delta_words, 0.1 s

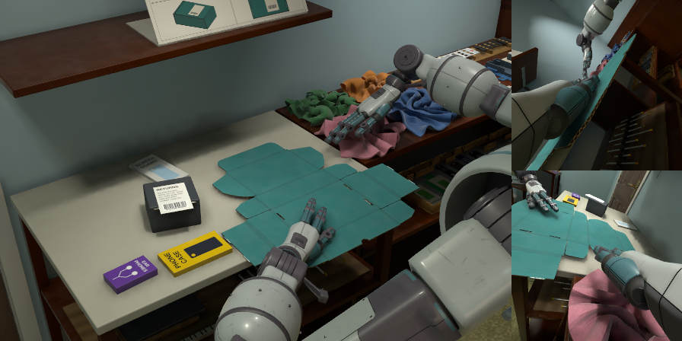R 321 915 1624, 0 98 -18, -97 -4 -26, 35, tips 72 128 92, 37 177 119, 6 189 126. L 80 983 1213, -11 80 59, -41 50 -76, 35, tips 72 -128 92, 38 -178 119, 6 -190 126. Base. Camera 1732, -1 52 85, 100 2 0

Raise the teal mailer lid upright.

R left 7 down 15 away 5 tipright 1i500500500m501500500 L left 1 down 16 away 2 tipaway 2 tipleft 1 open 1t501501501i500500500m500500501 B500500500
